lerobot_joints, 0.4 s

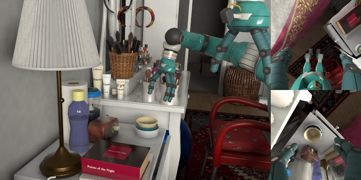R joints -35 82 78 129 -86 83 116, 354 -457 828, 26 0 -97, 0 100 0, 99, tips 0 -59 146, 12 57 147, -12 57 147. L joints 152 43 -81 83 -60 100 -14, 474 -13 1002, 0 0 -100, 0 -100 0, 126, tips 0 75 145, 12 -74 147, -12 -74 147. Torso joints 289. Camera 972 343 1094, -52 -82 -24, -85 53 3
{"right_j1.pos": -35.2, "right_j2.pos": 81.7, "right_j3.pos": 77.6, "right_j4.pos": 129.1, "right_j5.pos": -85.6, "right_j6.pos": 82.8, "right_j7.pos": 116.0, "right_grip.pos": 78, "right_thumb_x.pos": 0.0, "right_thumb_y.pos": -58.7, "right_thumb_z.pos": 145.7, "right_index_x.pos": 11.5, "right_index_y.pos": 57.3, "right_index_z.pos": 146.9, "right_middle_x.pos": -11.5, "right_middle_y.pos": 57.0, "right_middle_z.pos": 146.6, "left_j1.pos": 152.2, "left_j2.pos": 43.3, "left_j3.pos": -80.6, "left_j4.pos": 83.3, "left_j5.pos": -59.8, "left_j6.pos": 100.1, "left_j7.pos": -14.3, "left_grip.pos": 100, "left_thumb_x.pos": 0.0, "left_thumb_y.pos": 75.1, "left_thumb_z.pos": 145.4, "left_index_x.pos": 11.5, "left_index_y.pos": -74.0, "left_index_z.pos": 146.6, "left_middle_x.pos": -11.5, "left_middle_y.pos": -74.0, "left_middle_z.pos": 146.6, "t1.pos": 288.6}

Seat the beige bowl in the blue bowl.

{"right_j1.pos": -34.5, "right_j2.pos": 80.3, "right_j3.pos": 81.0, "right_j4.pos": 131.1, "right_j5.pos": -83.3, "right_j6.pos": 86.4, "right_j7.pos": 116.9, "right_grip.pos": 79, "right_thumb_x.pos": 0.0, "right_thumb_y.pos": -59.0, "right_thumb_z.pos": 145.6, "right_index_x.pos": 11.5, "right_index_y.pos": 57.7, "right_index_z.pos": 146.9, "right_middle_x.pos": -11.5, "right_middle_y.pos": 57.4, "right_middle_z.pos": 146.5, "left_j1.pos": 152.2, "left_j2.pos": 43.3, "left_j3.pos": -80.6, "left_j4.pos": 83.3, "left_j5.pos": -59.9, "left_j6.pos": 100.1, "left_j7.pos": -14.3, "left_grip.pos": 100, "left_thumb_x.pos": 0.0, "left_thumb_y.pos": 75.1, "left_thumb_z.pos": 145.4, "left_index_x.pos": 11.5, "left_index_y.pos": -74.0, "left_index_z.pos": 146.6, "left_middle_x.pos": -11.5, "left_middle_y.pos": -74.0, "left_middle_z.pos": 146.6, "t1.pos": 288.6}
